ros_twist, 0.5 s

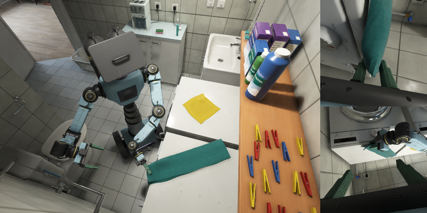R 455 -321 1065, 44 70 -57, -85 53 1, 100. L 615 -92 871, 97 12 -20, 21 -4 98, 27. Camera 901 -129 1975, -53 26 -81, 47 88 -3

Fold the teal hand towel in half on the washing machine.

right_twist: {linear: {x: 0.000, y: 0.000, z: 0.000}, angular: {x: 0.00, y: 0.00, z: 0.00}}
right_gripper: {position: 0.100}
left_twist: {linear: {x: 0.003, y: -0.002, z: 0.004}, angular: {x: 0.00, y: 0.00, z: 0.00}}
left_gripper: {position: 0.030}
